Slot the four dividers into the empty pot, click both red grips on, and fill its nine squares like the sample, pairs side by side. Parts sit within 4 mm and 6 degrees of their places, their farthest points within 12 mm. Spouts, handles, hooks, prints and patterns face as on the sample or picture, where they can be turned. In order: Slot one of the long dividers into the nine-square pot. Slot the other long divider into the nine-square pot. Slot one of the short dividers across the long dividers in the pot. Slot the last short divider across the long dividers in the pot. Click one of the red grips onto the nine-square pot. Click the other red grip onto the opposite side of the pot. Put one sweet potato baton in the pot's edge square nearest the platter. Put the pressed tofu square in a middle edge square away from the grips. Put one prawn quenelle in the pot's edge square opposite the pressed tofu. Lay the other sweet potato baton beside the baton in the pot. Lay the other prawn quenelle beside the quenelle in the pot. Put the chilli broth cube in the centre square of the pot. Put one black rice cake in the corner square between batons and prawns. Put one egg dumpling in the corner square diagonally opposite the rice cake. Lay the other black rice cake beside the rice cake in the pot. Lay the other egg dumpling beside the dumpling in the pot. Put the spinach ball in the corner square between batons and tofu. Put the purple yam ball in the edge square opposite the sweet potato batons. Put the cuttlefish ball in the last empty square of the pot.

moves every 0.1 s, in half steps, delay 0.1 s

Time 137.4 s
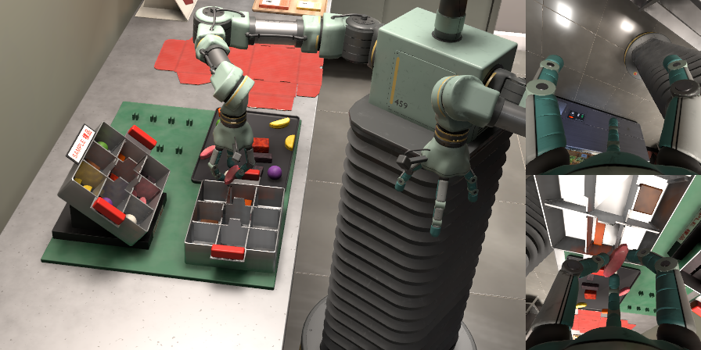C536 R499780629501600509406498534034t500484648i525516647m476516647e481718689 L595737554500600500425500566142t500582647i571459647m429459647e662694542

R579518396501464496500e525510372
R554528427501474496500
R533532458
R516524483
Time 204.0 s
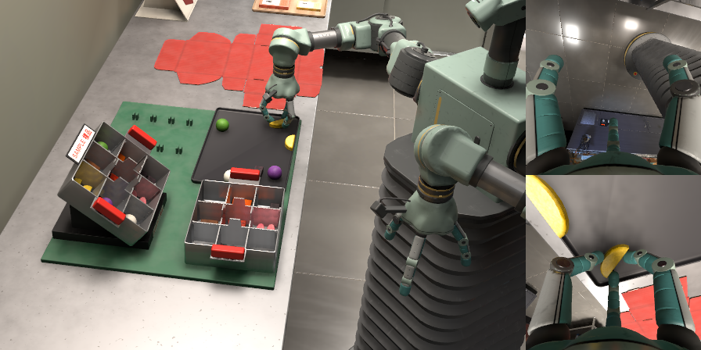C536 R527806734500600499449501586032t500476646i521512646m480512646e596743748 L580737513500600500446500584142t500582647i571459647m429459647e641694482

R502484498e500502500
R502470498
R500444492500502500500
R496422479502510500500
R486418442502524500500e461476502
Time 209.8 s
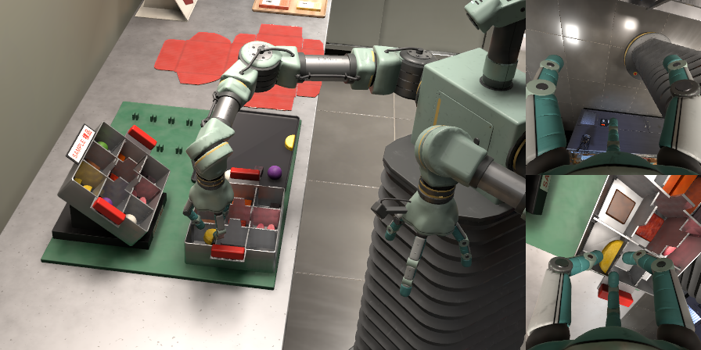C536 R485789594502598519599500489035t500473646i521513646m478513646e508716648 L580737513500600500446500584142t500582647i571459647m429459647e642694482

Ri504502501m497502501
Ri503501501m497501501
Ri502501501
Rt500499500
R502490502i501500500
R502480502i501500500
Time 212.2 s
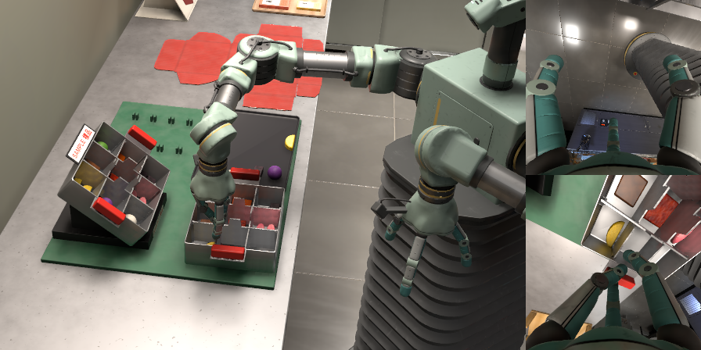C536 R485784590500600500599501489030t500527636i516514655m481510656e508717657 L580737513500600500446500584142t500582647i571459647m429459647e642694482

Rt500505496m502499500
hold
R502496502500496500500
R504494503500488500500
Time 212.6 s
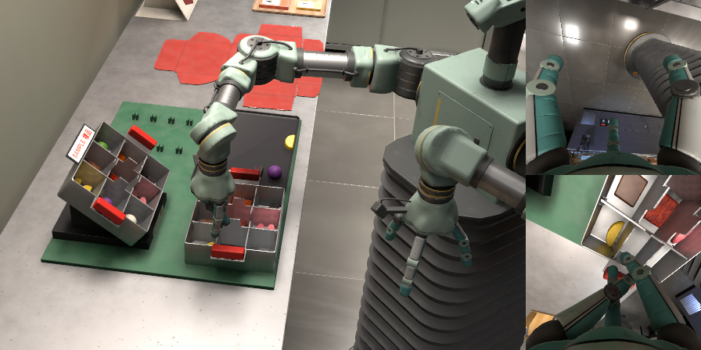C536 R485784590500600500599501489030t500533631i513513655m484508656e508717657 L580737513500600500446500584142t500582647i571459647m429459647e642694482

R504494503500474500500
R503494505500456500500
R503496505498436500500
R501496506498422500500
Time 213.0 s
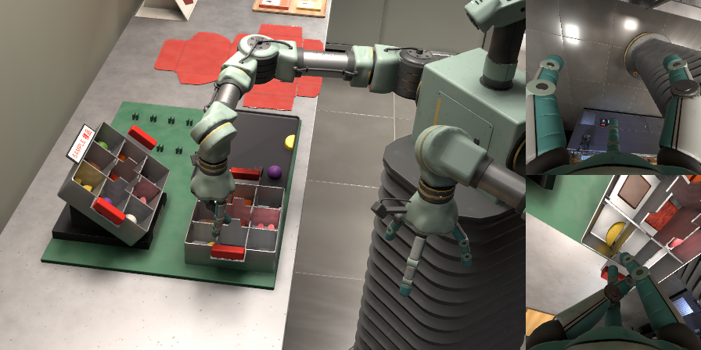C536 R485784590500600500600500504030t500534630i513512655m484508656e508716657 L580737513500600500446500584142t500582647i571459647m429459647e642694482

R501498506498412500500
R503498507500408500500
R503500507500406502500
R503500507500406502500
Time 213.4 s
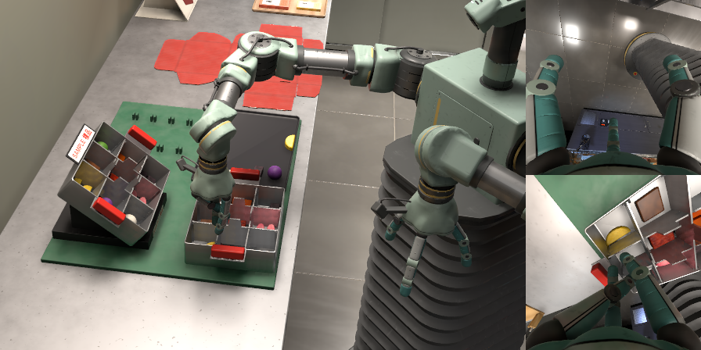C536 R485784591500600500587500548030t500534630i513512655m484508656e508714658 L580737513500600500446500584142t500582647i571459647m429459647e642694482

R503500507500406502500
R503500507498404502500
R503500507498404502500
R502500509500404500500
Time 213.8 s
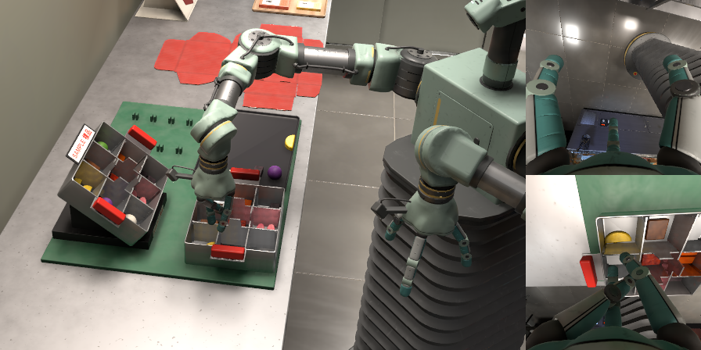C536 R485784592500600499552501585030t500534630i513512655m484508656e508713659 L580737513500600500446500584142t500582647i571459647m429459647e642694482

R502500509500406502500
R503500507500406502500
R503500507500406502500
R503500507500406502500
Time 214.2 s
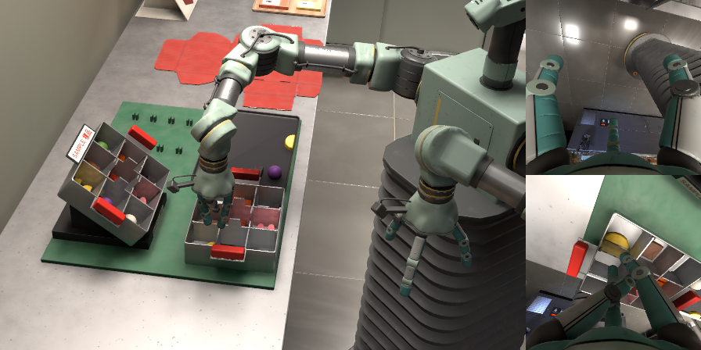C536 R485785593500600499504502600030t500534630i513512655m484508656e508712659 L580737513500600500446500584142t500582647i571459647m429459647e642694482

R503498507500404502500
R503500507498404502500
R503500507498404502500
R503500507500406502500
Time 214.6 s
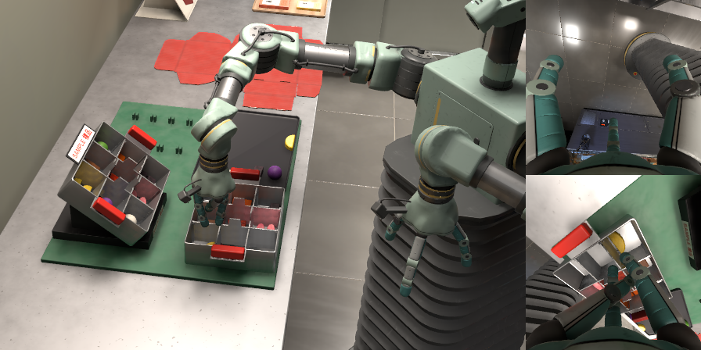C536 R485785593500600498454502589030t500534630i513512655m484508656e508711660 L580737513500600500446500584142t500582647i571459647m429459647e642694482

R503500507500406502500
R501500506500406502500
R501500506499404504500
R501502506499404504500
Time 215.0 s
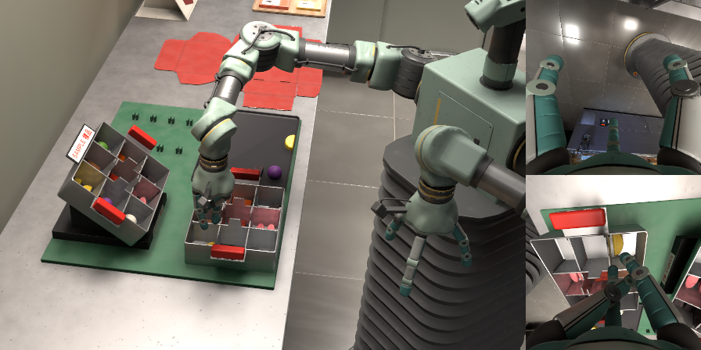C536 R485786594500600498417501555030t500534630i513512655m484508656e509710661 L580737513500600500446500584142t500582647i571459647m429459647e642694482

R503508507499406504500
R503518507500410502500
R503532507500424502500
R503548505500446502500
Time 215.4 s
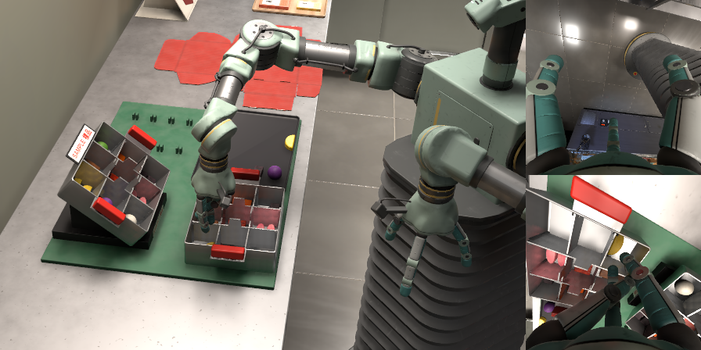C536 R485788595500600497400500508030t500534630i513512655m484508656e508710661 L580737513500600500446500584142t500582647i571459647m429459647e642694482

R502558502500468502500
R502558502
R502550502
R504538503
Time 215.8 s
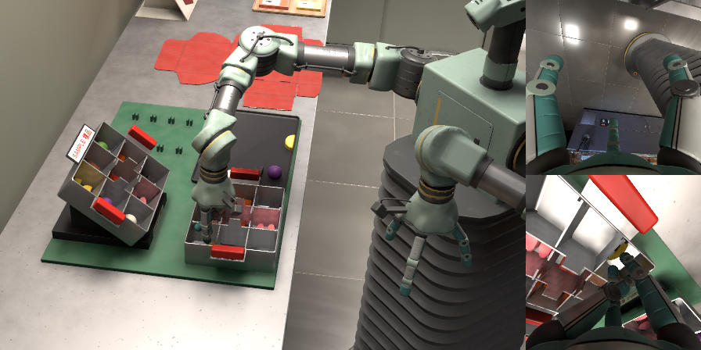C536 R485796595500600497401499490030t500534630i513512655m484508656e508715661 L580737513500600500446500584142t500582647i571459647m429459647e642694482

R504526501
hold
hold
hold
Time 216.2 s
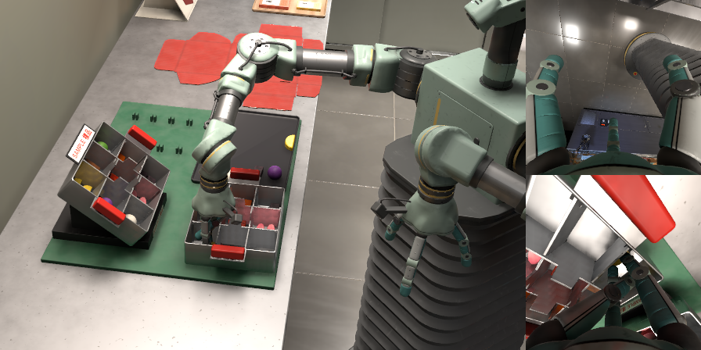C536 R485801595500600497401499489030t500534630i513512655m484508656e508718660 L580737513500600500446500584142t500582647i571459647m429459647e642694482

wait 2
R502498502
hold
R502500502
R502502502
hold
R502502500
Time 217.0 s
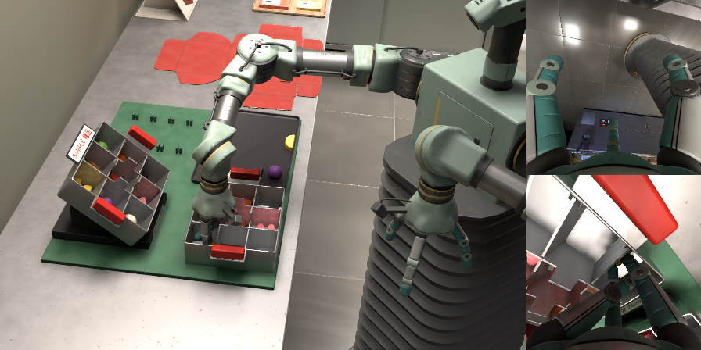C536 R485801595500600497401499490030t500534630i513512655m484508656e508718660 L580737513500600500446500584142t500582647i571459647m429459647e642694482

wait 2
Rm501500500
R502498502
hold
R503500505
R503500507
R502500509
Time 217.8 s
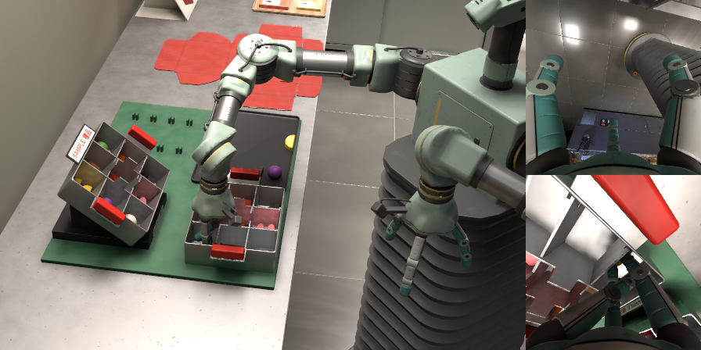C536 R485802596500600497401499490029t500534630i513512655m485508655e508718660 L580737513500600500446500584142t500582647i571459647m429459647e642694482

R502498509
R502498509
R503500507
Rm498500500
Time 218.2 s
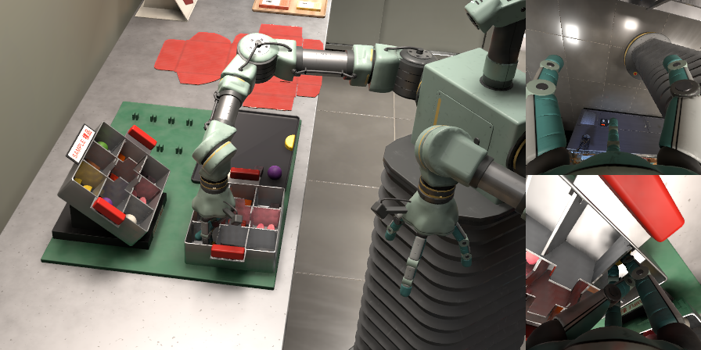C536 R485802596500600497401499489029t500534630i513512655m487508655e508718661 L580737513500600500446500584142t500582647i571459647m429459647e642694482

hold
R504498503m497501500
hold
Rm497500500
